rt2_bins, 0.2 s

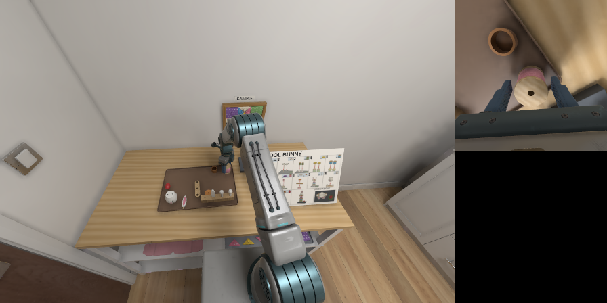R 647 108 800, -1 0 -100, 86 -51 -1, 64. Base. Camera 6 145 1562, 71 -5 -70, -7 -100 0

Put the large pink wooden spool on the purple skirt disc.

0 128 128 127 128 128 128 106 128 128 128
